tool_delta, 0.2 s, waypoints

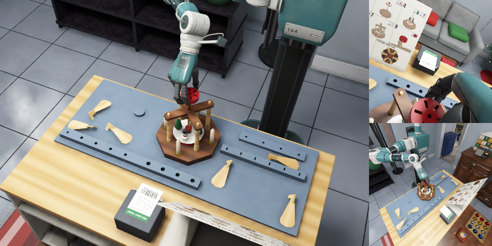R 26 903 852, 15 98 -9, -52 1 -85, 52, tips 15 11 124, 24 78 126, 6 79 125, -10 43 56, -22 42 51. Base. Camera 1948, 1 78 63, 100 -1 0

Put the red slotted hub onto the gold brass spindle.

R500501506500500500485t501519498i499491499m500491498r500500500l500500500 B500500500
